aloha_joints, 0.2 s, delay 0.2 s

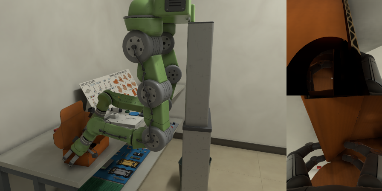R joints -19 -17 20 101 149 94 84, 473 -77 53, 43 9 -90, 2 99 11, 45, tips 18 -31 131, 18 30 130, -18 27 130, -18 -29 130. L joints -16 -16 1 108 151 64 91, 477 126 16, 63 -1 -77, 2 100 0, 6, tips 18 13 127, 18 -9 127, -18 -10 122, -18 13 127. Torso joints 738. Base. Camera -128 992 596, 25 -94 -25, -97 -25 -2
[-0.274, -0.283, 0.009, 1.893, 2.642, 1.122, 1.584, 0.04, 0.018, 0.013, 0.127, 0.018, -0.009, 0.127, -0.018, -0.010, 0.122, -0.018, 0.013, 0.127, -0.333, -0.290, 0.349, 1.761, 2.596, 1.635, 1.459, 0.36, 0.018, -0.031, 0.131, 0.018, 0.030, 0.130, -0.018, 0.027, 0.130, -0.018, -0.029, 0.130, 0.738, 0.000, 0.000, 0.000]

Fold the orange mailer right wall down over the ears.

[-0.272, -0.288, -0.020, 1.864, 2.653, 1.002, 1.642, 0.00, 0.018, 0.009, 0.125, 0.018, -0.004, 0.125, -0.018, -0.003, 0.116, -0.018, 0.005, 0.123, -0.487, -0.363, 0.224, 1.784, 2.428, 1.203, 1.842, 0.27, 0.018, -0.027, 0.130, 0.018, 0.023, 0.128, -0.018, 0.021, 0.128, -0.018, -0.021, 0.128, 0.737, 0.000, 0.000, 0.000]
